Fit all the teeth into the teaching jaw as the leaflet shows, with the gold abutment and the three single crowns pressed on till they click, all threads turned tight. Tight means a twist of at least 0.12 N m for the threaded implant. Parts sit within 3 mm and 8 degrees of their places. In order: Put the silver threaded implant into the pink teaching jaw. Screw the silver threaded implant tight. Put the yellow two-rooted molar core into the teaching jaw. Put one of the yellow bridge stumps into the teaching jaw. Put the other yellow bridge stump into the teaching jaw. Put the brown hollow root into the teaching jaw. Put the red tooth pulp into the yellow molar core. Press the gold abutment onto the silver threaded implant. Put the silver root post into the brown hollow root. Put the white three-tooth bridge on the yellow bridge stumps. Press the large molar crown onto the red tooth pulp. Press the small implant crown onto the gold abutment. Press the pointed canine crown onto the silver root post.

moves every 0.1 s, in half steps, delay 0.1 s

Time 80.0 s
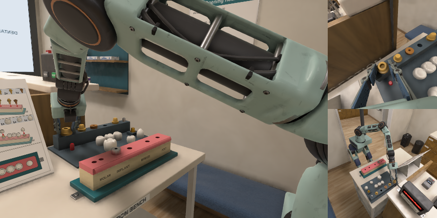C511 R412557430461570560584500555038e483481317

R500450500
R503436496
R507440491
R525450472
R545464446500498500500
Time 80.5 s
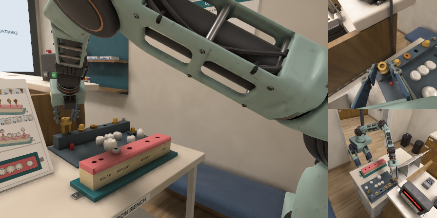C511 R413544429461570560584500555038e487473313

R560472429
R569478420
R572484416
R574488419498500498500
R574490417498498498500
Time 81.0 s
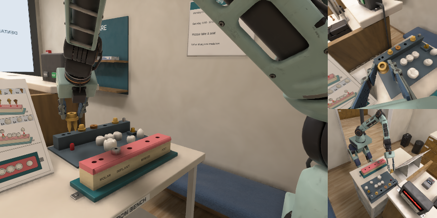C511 R428538411459569560583500556038e499457299

R574490419e566460431
R574492419e567470426
R572492416500500498500e567478424
R574494417e569486420
R569498420500500500500e564498417
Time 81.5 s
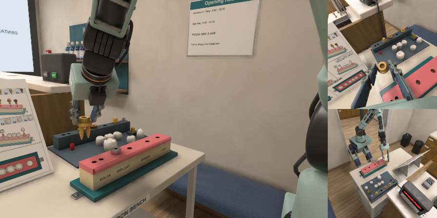C511 R449535388459569559582500557038e520444282

R562506431e555506424
R549512445e545506444
R529516468500500498500e526500478
R512516488e510494504
R502512498e499494508
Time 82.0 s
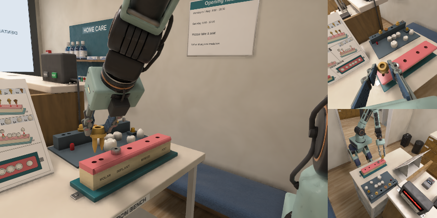C511 R463537371458569559582501558038e535443269

Re499500504
hold
hold
hold
R496510499
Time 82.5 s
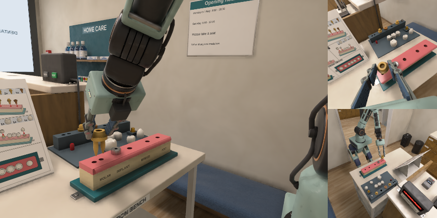C511 R463539371458570558582500558038e535442270

R494518497
R494524499
R496524497
R498528500e507472570
R500530500e506472580
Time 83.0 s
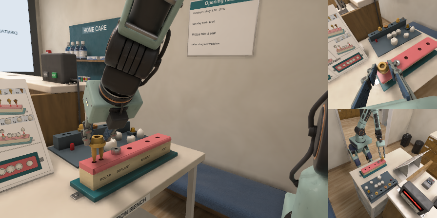C511 R462543371459569559582500558038e534439277

R500530500e499480571
R498530498
R498530498
R498528498
R500516498
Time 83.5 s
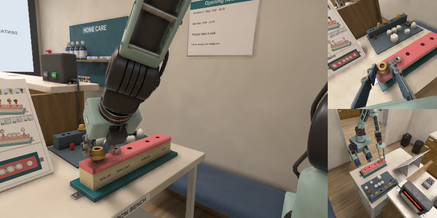C511 R462552371459569559582500557038e532435292

R500506498
hold
hold
R498502498500498500513
R500500498e507498509
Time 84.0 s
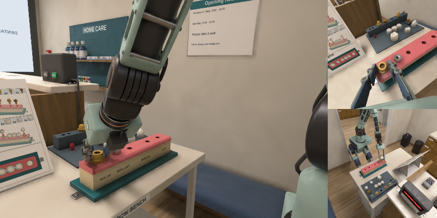C511 R462553371458569559582500557038e531435294

Re507498507
hold
hold
hold
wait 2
R500480502
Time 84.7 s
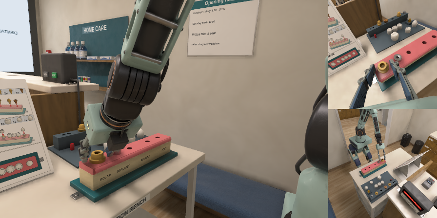C511 R462553371458569559581500558051e532435295

R499462508
R495462532
R492472564
R488482585500500500500
R489488591500498500500
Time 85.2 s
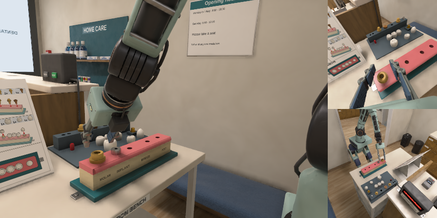C511 R461546380458569559581500558051e535434296

R490492588
R488494587500498502500
R487496583500496502495
R488496591
R487498595500496502500
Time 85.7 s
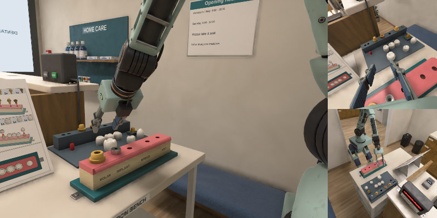C511 R458544405457569558580500560046e531435314

R486500601
R487498609502496502500
R485500609
R487498609
R484500611500496500500
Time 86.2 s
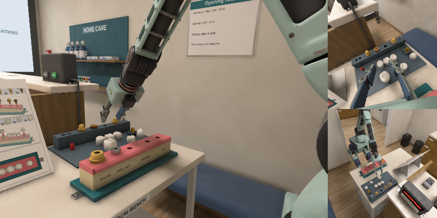C511 R455544433456569557579500562046e529441337

R485502609e492544576
R484504611502496502500e486552573
R483508609e483558570
R485512597502498502500
R485516581502498502500
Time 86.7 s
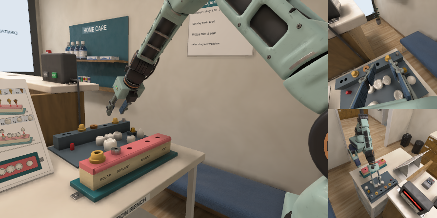C511 R451545463454569556577500564046e525454357

R486520550
R490520525
R493512507
hold
hold
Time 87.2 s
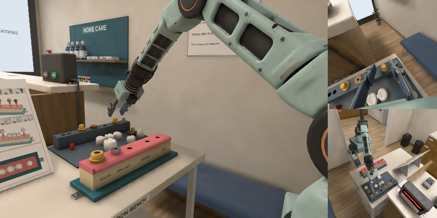C511 R449549473453569556576500564046e523464366

hold
hold
R497514504
R495528507
R494534509
R493528507502498500500
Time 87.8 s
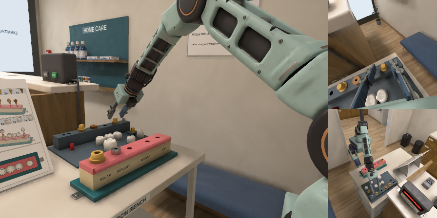C511 R448554474453569556576500564046e522467368

R495520505
R497514504
R498506502
hold
hold
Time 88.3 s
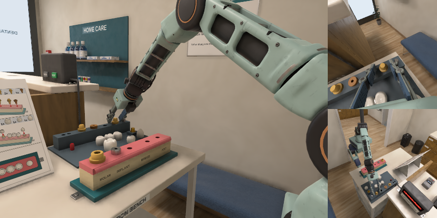C511 R447557475452568556576500565046e522469370

R502502500500500500460
R502502500500500500460
R500500500500500500460
R500500500500500500466
hold
hold
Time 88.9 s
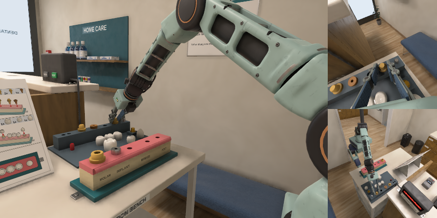C511 R447557475452568556576500565028e522469370

hold
hold
R500476500
R500452500
R500436498
R501440492
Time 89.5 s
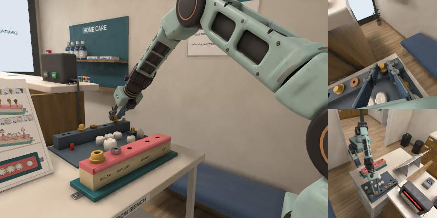C511 R448552475452568556576500565028e522467368

R511452467500496500500
R522464439500492500500
R531474418500488500500
R537482407498486500500
R540488401498486500500
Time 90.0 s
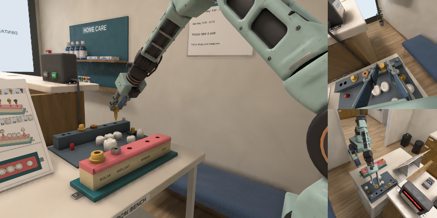C511 R453540461449567553572499570028e535450358

R540490399498484500500
R538492399496482497500
R540492401496482497500
R538494399498482500500
R541494397498482500500
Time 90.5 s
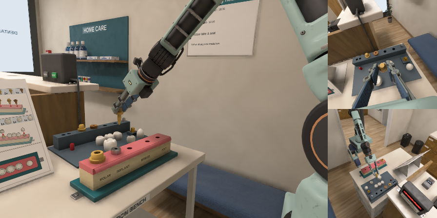C511 R462537437443568546562499578028e552440351

R540494399498482500500
R538496399498482500500
R538500401498484502500
R537504405498486502500
R534508416498488502500
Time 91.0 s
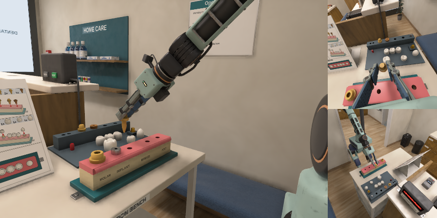C511 R473536409437568537550499586028e574435342

R525514435500490500500
R514518464
R504518486498496500500
R501510496
hold
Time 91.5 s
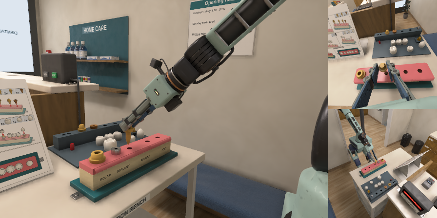C511 R479540395435568532544500590028e586437342

hold
R500500502
hold
hold
hold
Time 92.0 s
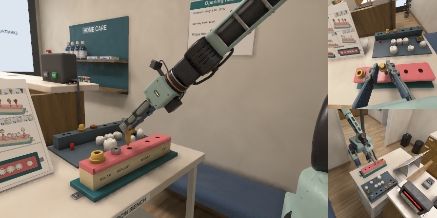C511 R479541395434569532543500590028e586437342

R504508503
R508518503
R506528503e516522537
R502532500e511524542
R498534500e507526544
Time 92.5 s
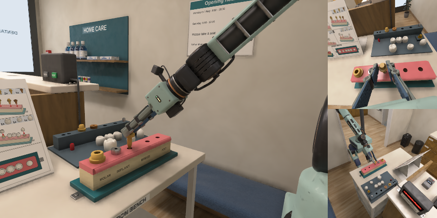C511 R480545395434568532543500590028e588440347

R500534500e506528541
R500534500e506528539
R500530500e507526535
R500518500e503516521
Re501504506
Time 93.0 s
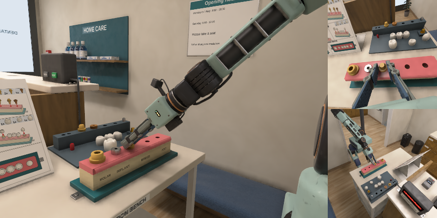C511 R480554395434568532544500590028e590448358

hold
hold
R498502500500500500510
R498500500500500500508
hold
R500498500
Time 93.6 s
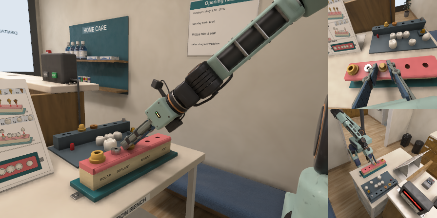C511 R480554395434568532544500590036e591449359

hold
hold
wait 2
R500482502
R495464505500502500500
R479462519500504500500
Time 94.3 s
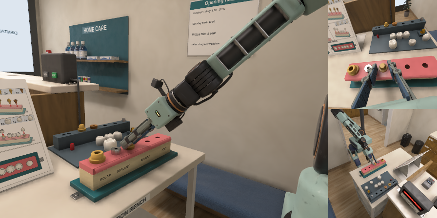C511 R480552395434568532543500590036e590447357

R458472534500506500500
R439482553498508500500
R425486563500510500506
R421490566500512500500
R423496565500514500500
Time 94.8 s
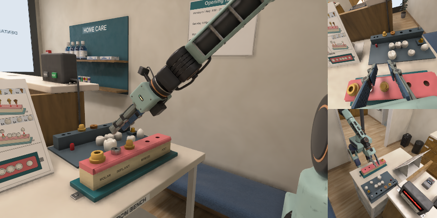C511 R467545406436568535549500587037e573441354

R429496562500514498500
R439500553500512498500
R442498549502510500500
R443502552502510500500
R443500552502510500500e401520474
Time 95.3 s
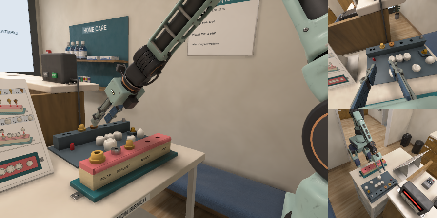C511 R448544421440569541558501582042e546442352

R437502553500512500500e398530478
R431508564500512498500
R431514562502512498500
R440518549502510500500
R460518534
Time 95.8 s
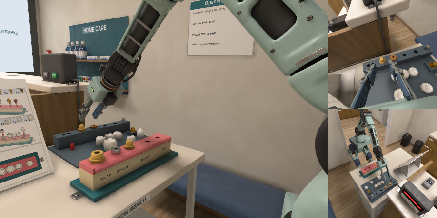C511 R431545437445569546565501576042e518451346

R482520522502504500500
R496518512
R499510504
hold
hold
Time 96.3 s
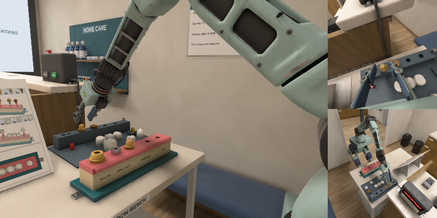C511 R425549442446569549567500574042e510458347

hold
hold
R496514501
R489526504
R487534506500498500500
R491532505
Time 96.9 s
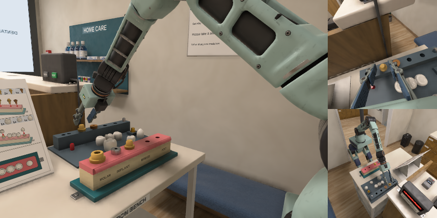C511 R423552442446569549567500574042e509461350

R495522505
R495514503
hold
R500502500
hold
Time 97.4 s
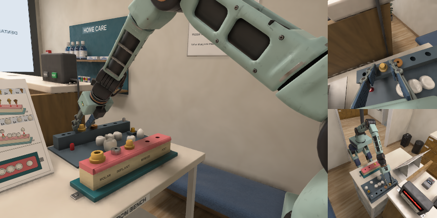C511 R422557443445569548567500575042e509463352

R500502500500500500460
R500500500500500500460
R500500500500500500461
hold
hold
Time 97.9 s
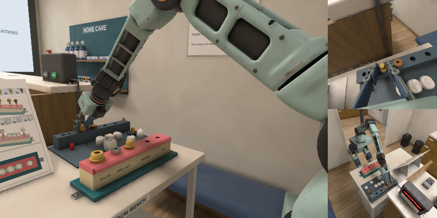C511 R422557443445569548567500575029e509463352

hold
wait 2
R500476500
R500452500
R502438498
R509440497
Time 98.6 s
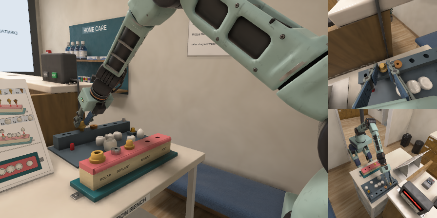C511 R422552443445568548566500575028e509461349

R532450487
R559464471500502500500
R581476462500504500500
R594482456
R601488453498502498500
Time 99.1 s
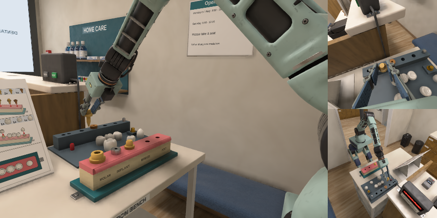C511 R434540438446568549568500574028e518449342

R598490457498502498500
R587496459498502498500
R579498464
R572500467498502500500
R570498469
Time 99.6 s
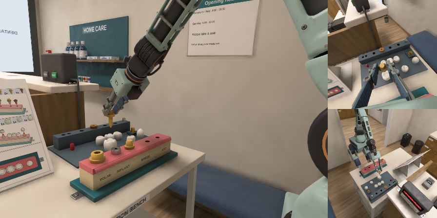C511 R458537426447568551569500572028e542437339

R568498468500502500500e575484490
R568498468
R559500471
R557502475500502500500
R555502474
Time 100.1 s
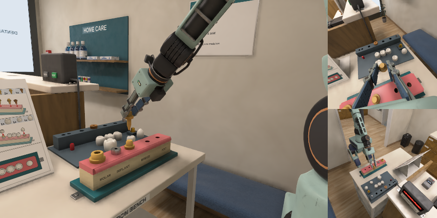C511 R476536418448568552570500571028e562433336

R557504475
R557512473498500500500e548498481
R544516479e538500492
R524518490e523504508
R509516497500502500500
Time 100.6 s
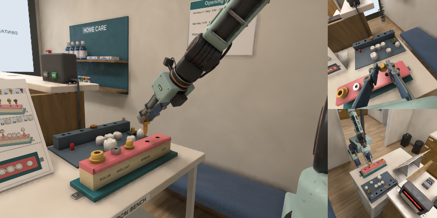C511 R490539411449569552571499570028e575432332

hold
hold
hold
hold
hold
R500510500
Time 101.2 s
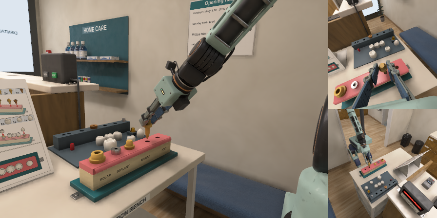C511 R491541411450569553572500570028e576432333

R502520500
R502528500
R500532500
R498534498
R500534498
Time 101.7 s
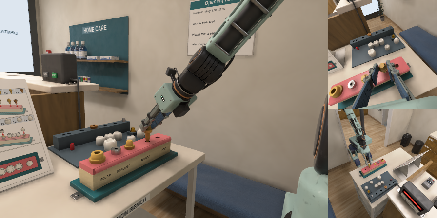C511 R491547411449568553572500570028e578436343

R502530498
R500526500
R500516500
R500506500
hold
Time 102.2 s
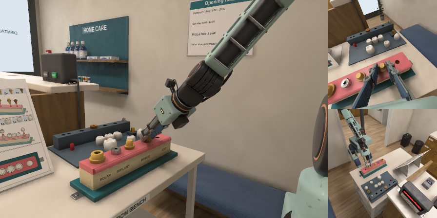C511 R491554411449568553572500570028e579440350

hold
R500502500500500500513
hold
hold
R500498500
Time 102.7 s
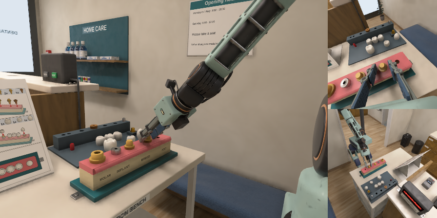C511 R491554411449568553572500570041e580440350

hold
hold
hold
R500482502
R495466503
R477462515
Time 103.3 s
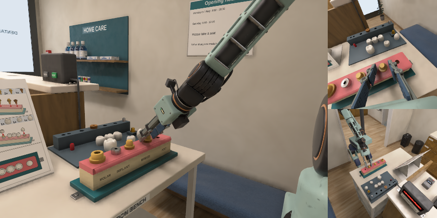C511 R491551411449568553572500569041e578438346

R455470531
R432480546498498500500
R418486556500498500504
R414490559
R416496558500500500500
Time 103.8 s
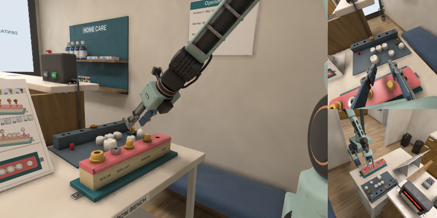C511 R478545420449569552571500570041e566437347

R416498558
R414500559
R418502556
R420500556502500500500e388532488
R420500556e398542494
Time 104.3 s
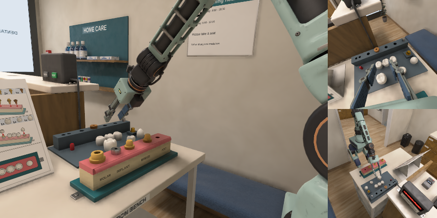C511 R452544437448568551570501571045e533445349

R422506560502500500500e402554503
R425512553
R441518541
R465518529
R483522518
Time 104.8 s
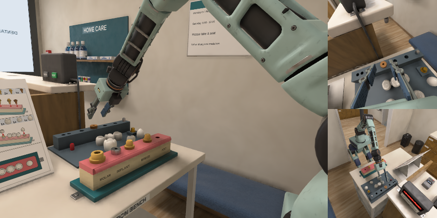C511 R434546450448568551570500572045e513458350

R496516510
hold
hold
hold
hold
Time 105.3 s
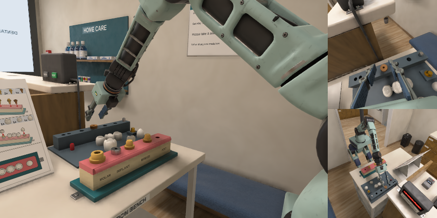C511 R432549451448568551570500571045e513459352

R496514501
R493528505
R493536507
R495530507
R495522505500500502500
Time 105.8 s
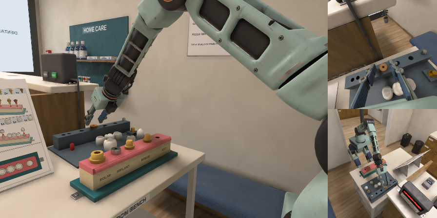C511 R431554453448568551570500571045e512462354

R495514503
hold
hold
hold
R500500500500498500460
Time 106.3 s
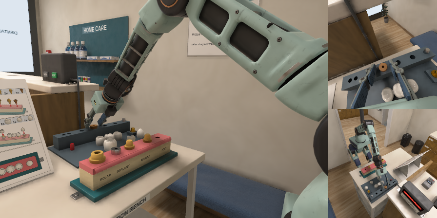C511 R430557453447568551570501571045e512464357

R500500500500498500460
R500500500500500500460
R500500500500500500463
hold
hold
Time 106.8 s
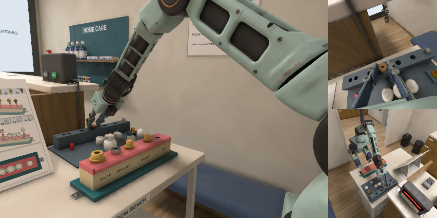C511 R430557453447568551570501572029e513464358

hold
hold
R500478500
R500452500
R502436498
R507440495
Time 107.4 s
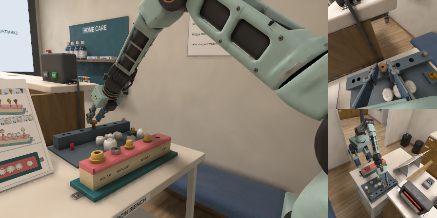C511 R430550453447568551570501572029e512462355

R532454487
R559464473
R583474463500498500500
R594482456
R596488455498496498500
